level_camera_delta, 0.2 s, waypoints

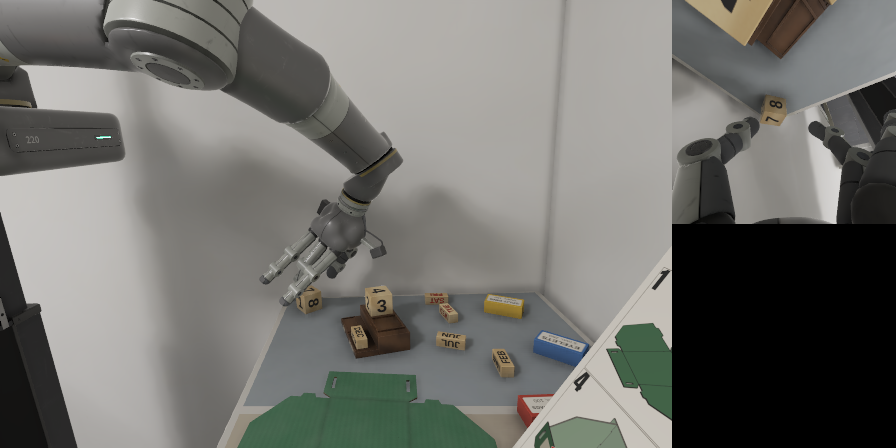R -54 293 743, -42 86 28, -64 -6 -77, 67, tips 0 -46 176, 30 125 156, 0 45 178, -30 125 157. Base. Camera 392, -2 24 97, 100 6 0

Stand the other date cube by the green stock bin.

R482501528511524511501t500500500i500500500m500501501r500500500 B500500500
